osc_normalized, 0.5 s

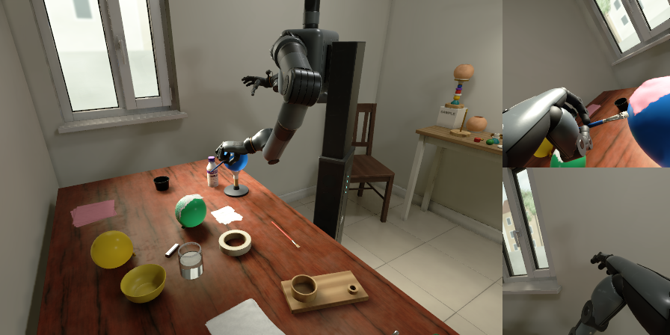R 533 -318 402, 67 48 -56, 72 -61 34, 96, tips 17 -36 107, 32 130 106, 6 131 107, -20 131 104. L 279 326 203, 50 9 -86, -75 -44 -49, 0, tips 16 -37 107, 24 -52 109, 6 -45 64, -14 -43 56. Base. Camera -357 1213 648, 45 -80 -40, -87 -49 -1

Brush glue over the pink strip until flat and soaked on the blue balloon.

[0.000, 0.000, 0.000, 0.000, 0.000, 0.000, -1.00, 0.000, 0.000, 0.000, 0.000, 0.000, 0.000, 0.000, 0.000, 0.000, 0.000, 0.000, 0.000, -0.048, -0.194, 0.383, 0.631, -0.006, 0.050, 0.99, 0.000, 0.000, 0.000, 0.000, 0.000, 0.000, 0.000, 0.000, 0.000, 0.000, 0.000, 0.000, 0.000, 0.000, 0.000]
